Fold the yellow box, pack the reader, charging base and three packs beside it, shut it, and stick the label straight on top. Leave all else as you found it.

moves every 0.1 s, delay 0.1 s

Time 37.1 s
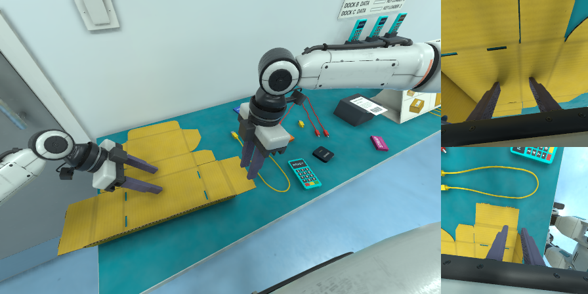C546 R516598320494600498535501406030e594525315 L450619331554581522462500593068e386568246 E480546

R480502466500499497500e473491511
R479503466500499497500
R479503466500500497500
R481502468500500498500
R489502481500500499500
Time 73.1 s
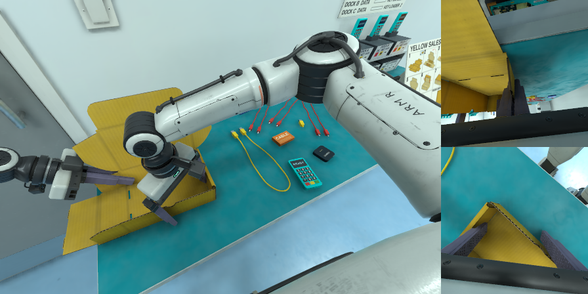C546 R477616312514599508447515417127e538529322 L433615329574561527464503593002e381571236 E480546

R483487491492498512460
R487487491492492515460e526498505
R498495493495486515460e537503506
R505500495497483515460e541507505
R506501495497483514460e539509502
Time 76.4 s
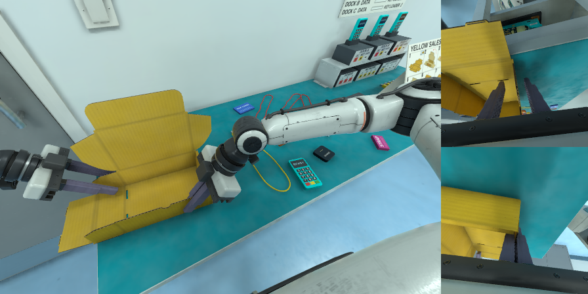C546 R477615305445582483535504406003e587545318 L421613323561576522465500594045e377564233 E480546

L489499488495500515500
L489499487494500515500
L495500485496499513500
L504501482500498512500
R501505499499500500500 L511503482504497516500
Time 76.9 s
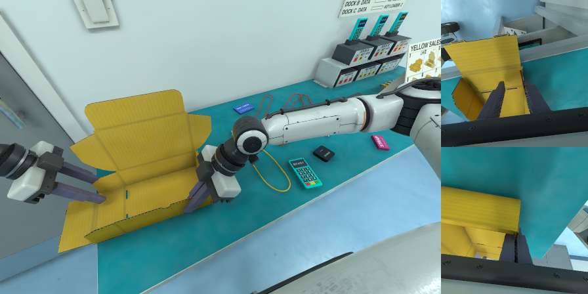C546 R477615305446582483535504406003e587545318 L418613315538591519463496593046e374558230 E480546

L515504484506496522500
L518504488507496526500
L520504492508497527500e509501524
L521503498507498521500e514503531
L521502503504499514500
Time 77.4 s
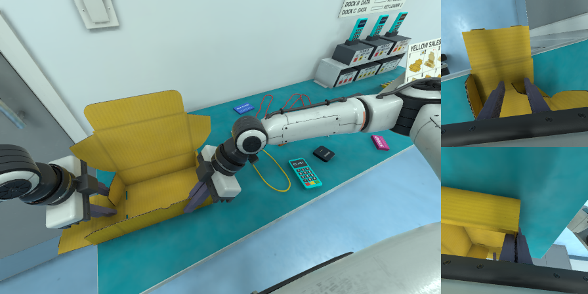C546 R477615305446582482535503407003e587545318 L427615309494594534465466588046e376558236 E480546

L520501507502500507500
L519500510
L516500512
L512500514
L508500515500500500500
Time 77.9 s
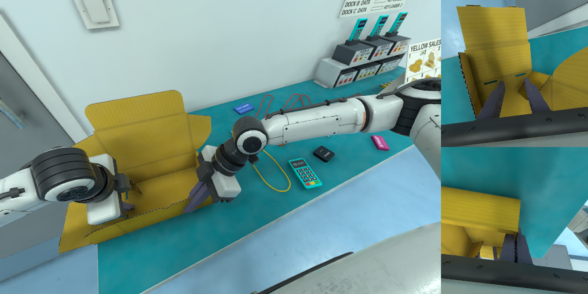C546 R477615305446582483535503406003e587545318 L436615315487593535467463587045e384561248 E480546

L505500514
L503500510
L501499504
L499491497
L497480491
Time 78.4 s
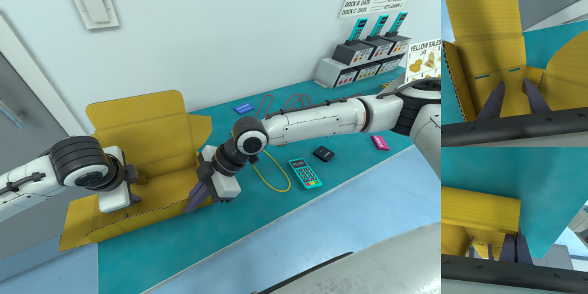C546 R477615305445582483534503406003e587545318 L438613318487593535467463587045e386560251 E480546

L493470486
L489466484
L491476488
L496491495
hold
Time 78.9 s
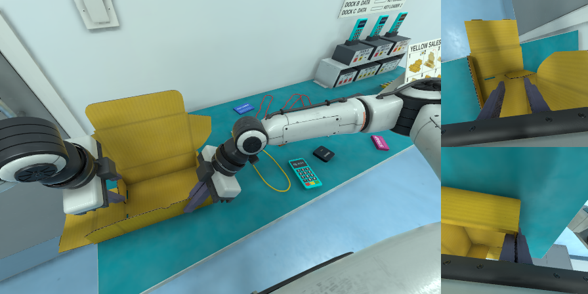C546 R477615305446582483535503406003e587545318 L434600312488593536467462587045e381555248 E480546

hold
L501500497499500500460
L502500476493500498460
L503499455487500495460e490493488
L503498445485500494500e487485484
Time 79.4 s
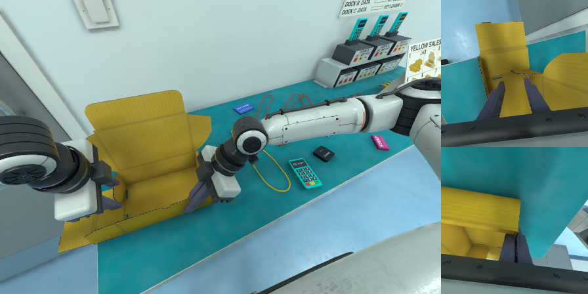C546 R477615305446582483535503406003e587545318 L435600301491596527466472590035e379553245 E480546

L503498443484500494465e487486482
L503498443483500494500e488485482
L503501447484500494500e489487481
L499514470489500497500
L495529495
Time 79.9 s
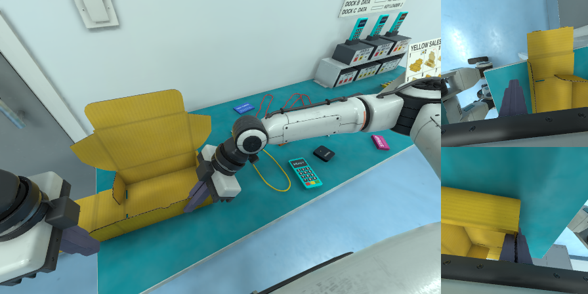C546 R477615305446582483535503406003e587545318 L436601275500600502465498594000e373547235 E480546

L493536506
L491533509500500499500
L488518517
L485502526
L486496529
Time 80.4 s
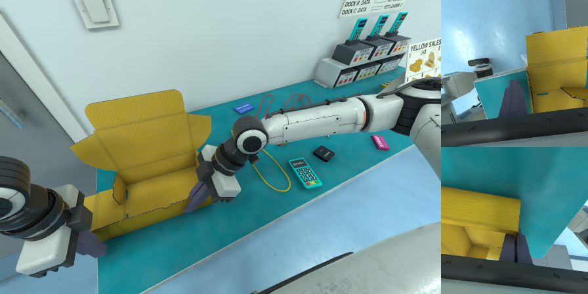C546 R477614305446582483535503406003e587545318 L430614283501600500465500594000e373552233 E480546

L489498528
L496500528
L503500528
L511500525
R501505498 L517500521
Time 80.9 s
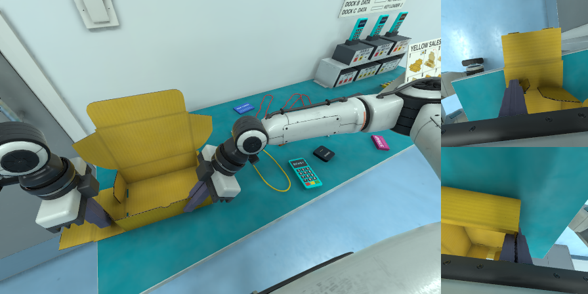C546 R477614306446582483533503406003e587544318 L430613298501600500465500594000e378553243 E480546

L521500515
L524500509e512500518
L523500503e511500515
L522500498e509502511
L519500493e506501507
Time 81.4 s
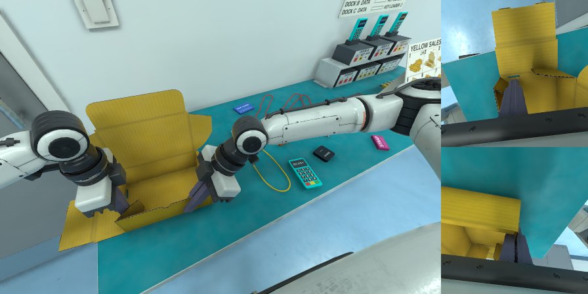C546 R477615305446582483534503406003e587545318 L442613301500600500465500594000e385554253 E480546

L514500492
L508500495
L501501499
L491502505
L481500509
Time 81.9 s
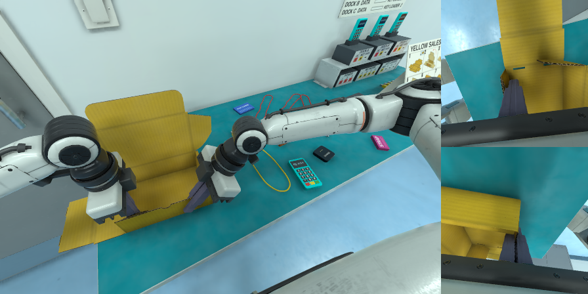C546 R476615305446582483535503406003e587545318 L444613300500600501465500594000e385554253 E480546

L476490506
L476477502
L478464496
L478459491500498500540
L473476483500488499540
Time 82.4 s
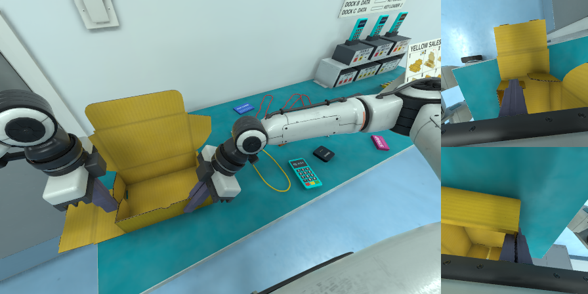C546 R477615305446582483535503406003e587545318 L431599300501600501464499593000e379547247 E480546

L466496476499478497540
L463505473499474495540
L463505473500473495540
L463505473500473496540
L466505476499475496540
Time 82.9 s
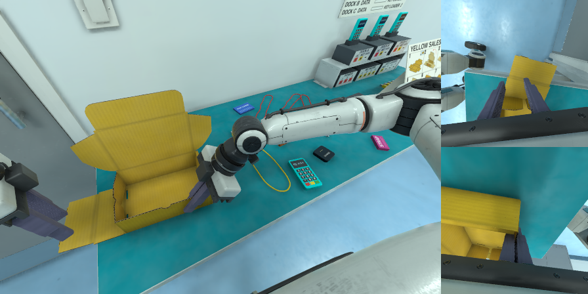C546 R477615305446582483535503406003e587545318 L411599285508600503425504566065e368546219 E480546

L479503486499485497540
L493501495500496499540
L499500500500500501523
hold
hold
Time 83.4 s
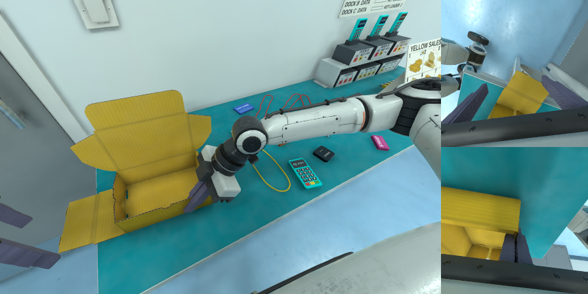C546 R477615305446582483535503406003e587545318 L406600281510599504417506555128e367544212 E480546

R501502500498500505500 L502515501
R502500500496500509500 L503529502
R502499500496500510500 L504533502
R502499500496500510500 L503530501e501505501
L503518501
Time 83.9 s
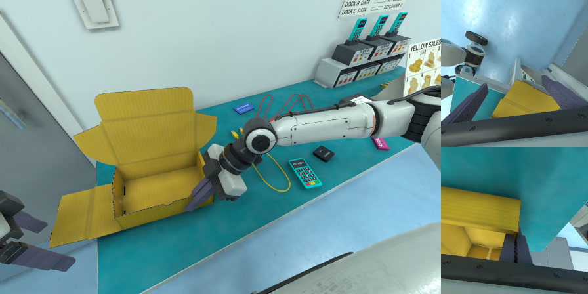C546 R477612306436574479534503406003e594547314 L407613282510599504417506556128e367548212 E480546

L504505502
L507501503
L509500504
R499506499500500500500 L506500503
R499507498500500497500 L502500501499500501500
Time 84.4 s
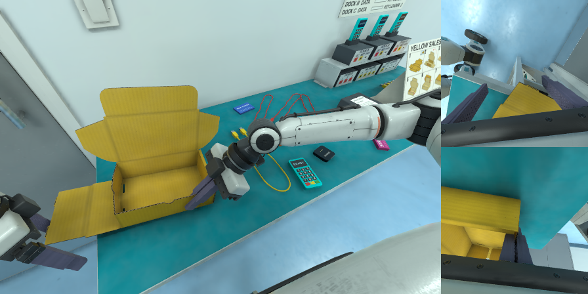C546 R477612306436574479534503406003e594547314 L410614283509599504417506556128e368549215 E480546

R499508498501499496500 L501500501499500502500
R499508498501499496500 L503500501499500502500
R499508499501500497500 L505500502499500502500
R499507499501500497500 L507499503499500502500
R500507499501500497500 L509499503
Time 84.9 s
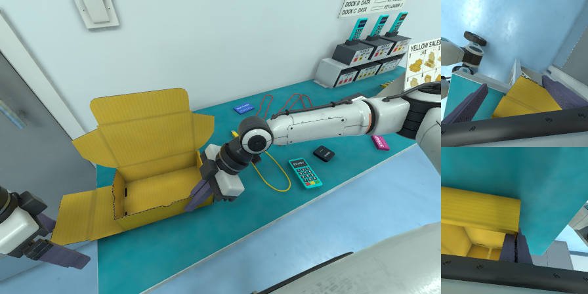C546 R477614306444581482534503406003e589545317 L412614284505600502416503554128e369549219 E480546

R500507499500499498500 L512498504
R499506499500499500500 L516497505502502495500
L521497507503502491500
L525500508503503490500
R499505499 L528503509502504490500
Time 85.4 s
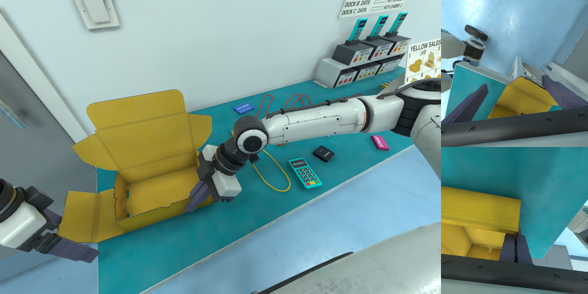C546 R477615306446582483535503406003e587545318 L419612287512599506416506554128e369550220 E480546

L522499507501503495500
L515492505499502501500
L514485506496501507500
L516481507495500513500
L519482508494500515500
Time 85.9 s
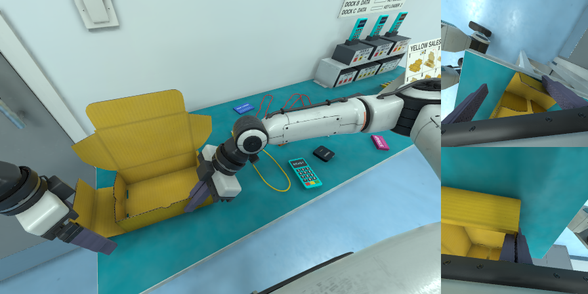C546 R477614306446582483535503406003e587545318 L428606290505600503416502555128e373550235 E480546

L522485509494501515500e528485557
L524489509495502513500e529475551
L525493509496502510500e528471542
L525497510497502506500e528475534
L524499509498501502500e522481524
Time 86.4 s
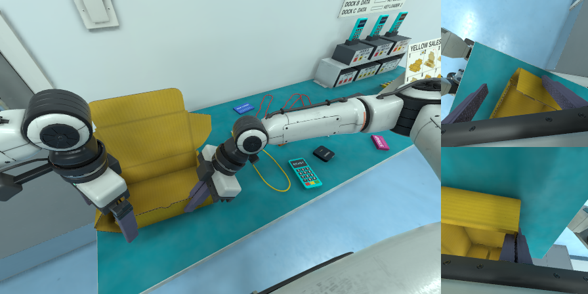C546 R477615306446582483535503406003e587545318 L440601294481598494418487556128e389539260 E480546

L515501506499501500500
hold
hold
hold
hold
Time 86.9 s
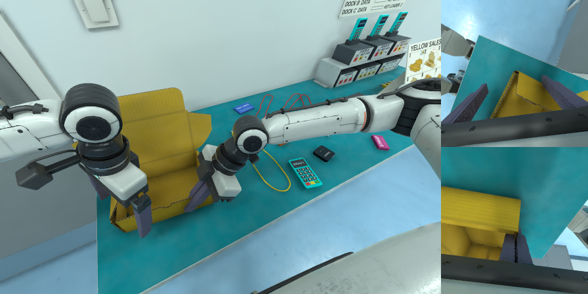C546 R477614306446582483535503406003e587545318 L444600296480598493418487556128e392536264 E480546

L511502504e507494506
L521503508e517488514
L523504509e519494515
L522507508e516500512
L519512507
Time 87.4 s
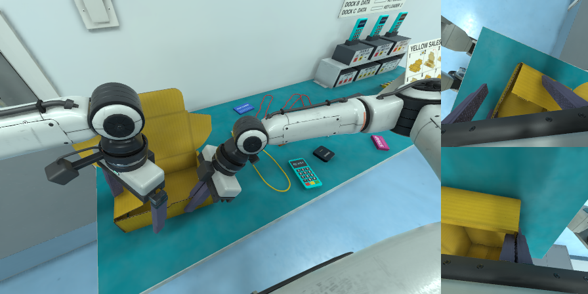C546 R477614306446582483535503406003e587545318 L453602299480598493418487556128e399533269 E480546

L516514506
L511516505
L506518502
L501517500498500497500
L498516497495499495500
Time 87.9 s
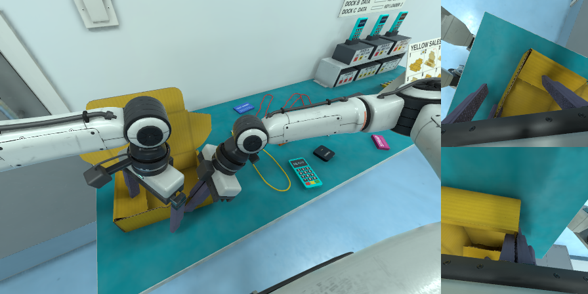C546 R477614306446582483535503406003e587545318 L458609301481598492418488556128e404537272 E480546

L497514496494498494500
L497513495494496495500
L496512496495494497500
L496511495496493498500
L494508496497491499500
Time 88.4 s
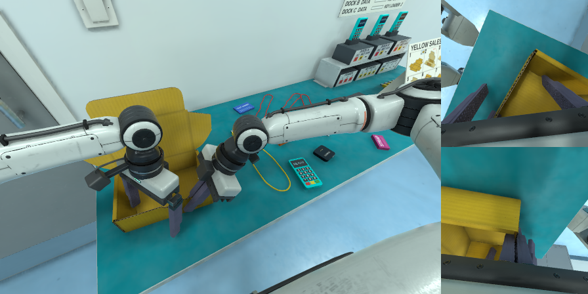C546 R477614305446582483535503406003e587545318 L456615299488598483414498551128e401542270 E480546

L491508494498489500500
L487508493498487501500
L484507492498486501500
L482507492498488502500
L480507492498491502500
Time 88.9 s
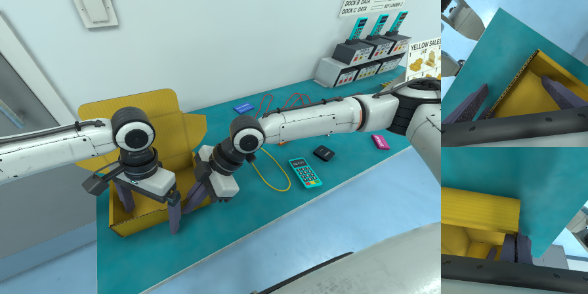C546 R475614304446582480539503408003e585545319 L455615298490598483407497537125e399542269 E480546

hold
L484507494497494503500
L491506499501493503500
L500504504505493503500
L501498506507494503500
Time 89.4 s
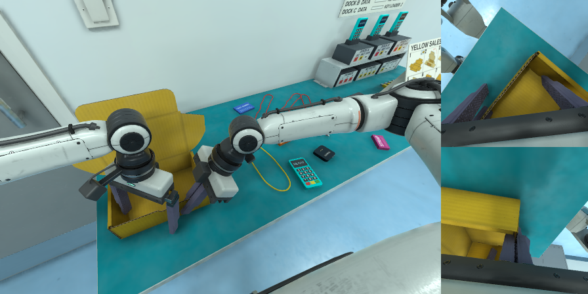C546 R475614304446582481538504408003e586545319 L455615299489599487405493532127e399542269 E480546

L497492505507494503500
L489492501505495503500
L482495496503497503500e488493491
R506507504500503496500 L481498495e490494492
L483499496e494497495
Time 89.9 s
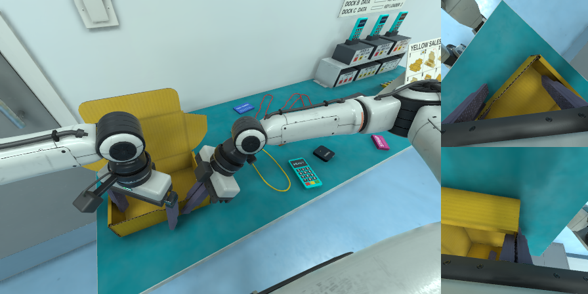C546 R475614304444581481537504407003e586546318 L452614299488599497405490528126e395540265 E480546

L487504497e496500497
L488508498
L489510498
L489512498
L489514498
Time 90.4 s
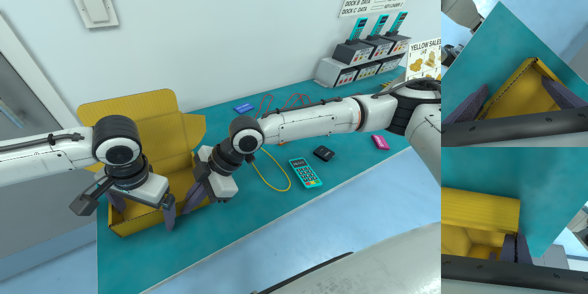C546 R475614304446582481537503407003e585545319 L451615299487599497405488528126e394540266 E480546

L489515498
hold
hold
hold
hold
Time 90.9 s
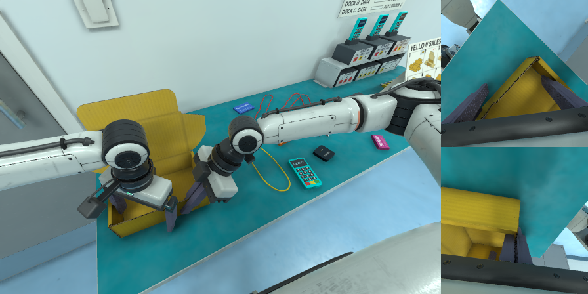C546 R475614304446582481538503407003e585545319 L451616299483599498405485528126e396540267 E480546

L502498501500499491500
R507504504 L513485503502500486500
R507503504 L513469499502499488500
L508459493501498494500
R502502501e502501499 L501458488500497496500e490479491
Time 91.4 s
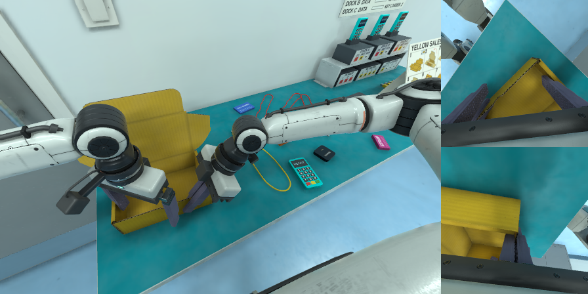C546 R476614305445582482535503406003e587545318 L456604298498600500404498527128e391537263 E480546

Re501497500 L495460485500496497460
R501501500 L489463483501490497460
R502501501 L484465480501484496460
R510500506500497500500 L479467477501481496460
R518500513500494500500 L475469475501481496460
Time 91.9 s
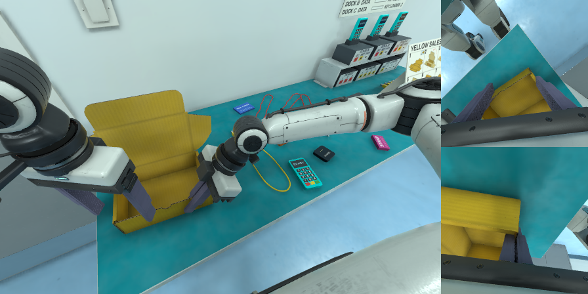C546 R479614306446582481537503407003e589544317 L449584288504600503400504505088e381528250 E480546

R522500516500492500500 L473469475501481496462
R522500516500492500500 L471469474501481495500
R521500515500493500500 L471470473501481495500
R521500515501493500500 L473473475501482496500
R521500516501493500500 L483483485500488498500
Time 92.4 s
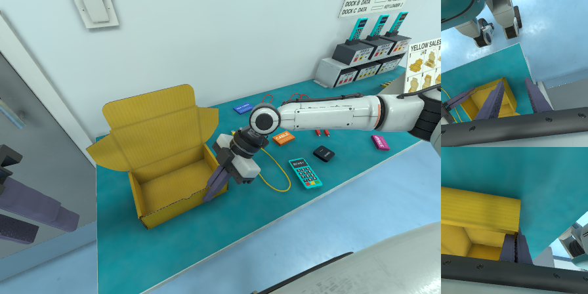C546 R491614315449582473551503414003e596545313 L434567273511599510406514470050e369525224 E480546

R522499516500493500500
R522499516500492500500e506496497
R522500515500492500500
R521500515500493500500
R520500514500493500500
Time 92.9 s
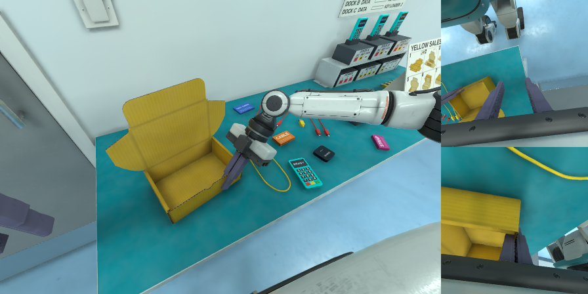C546 R503614323454582466563503422003e599544312 L432565272511599510407514466050e369524222 E480546

R512501509
R503502503501499500527
R500501500
hold
R500500500500500500500
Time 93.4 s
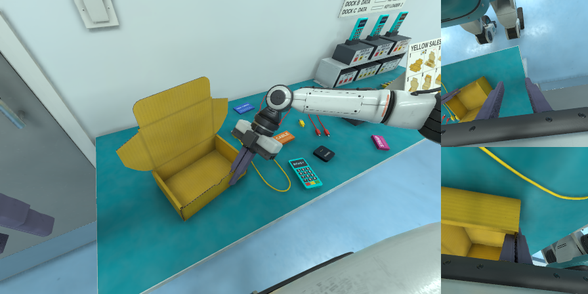C546 R506614325455582464566503425003e599545311 L432565272511599510407514466050e369524222 E480546

hold
hold
hold
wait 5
R501500499
hold
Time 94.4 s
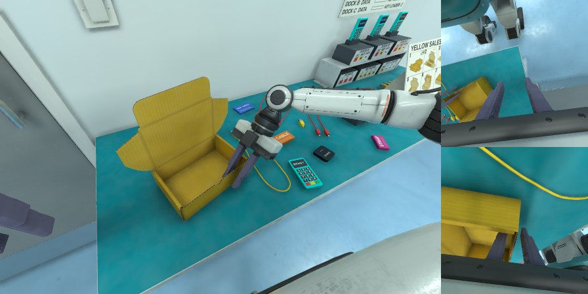C546 R506614325455582464566503425030e599545311 L432565272511599510407514466050e369524222 E480546

hold
hold
R507488506
R514475512499500499500
R516471515
R516473513499500499500
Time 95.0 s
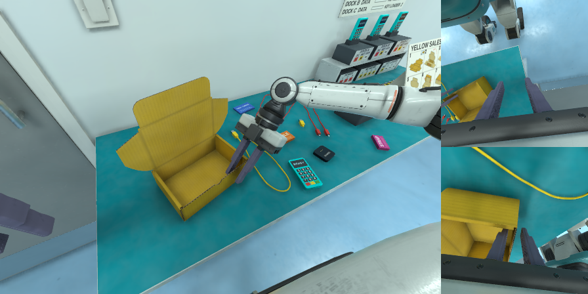C546 R510607329456582464566502425030e601542310 L432565272511599510407514466050e369524222 E480546

R517476512
R517480510499502499540e507489496
R518485508498510496540 Le500497498
R518489507497520492540
R519494505497525491540
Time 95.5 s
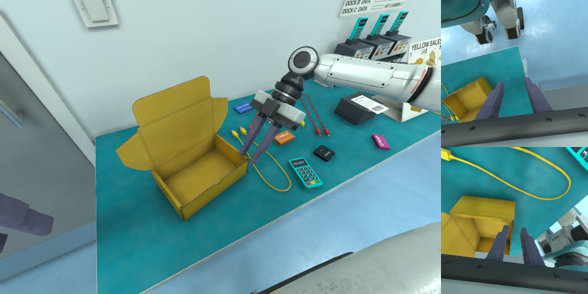C546 R520596334456583467556497418030e607536306 L432565272511599510407514466050e369524221 E480546

R520498504497525491540
R521500502497525491522
R521500502497525491500
R521500502497525491500
R521500502497525491500
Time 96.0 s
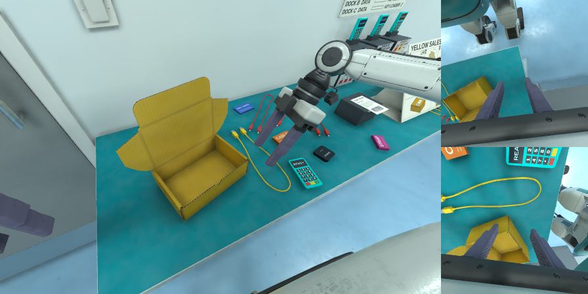C546 R531595336459589483509486401075e617534297 L432565272511599510407514466050e369524222 E480546

R522500501497525491500
R522500501497525491500
R522500501497525491500
R522500501497525491500
R523500501496525491500
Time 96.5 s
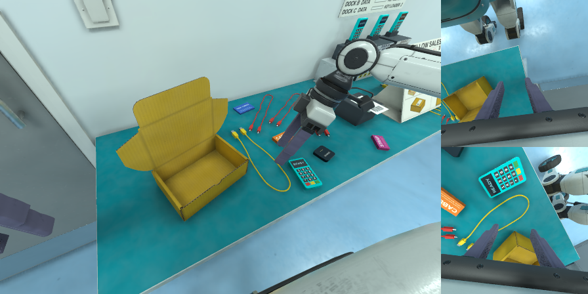C546 R544595337470595497459484410075e622534290 L432566272511599510407514466050e369524222 E480546

R522500501496525491500
R522500500497525491500
R523499500497525491500
R523500500497525491500
R521502500497525490500
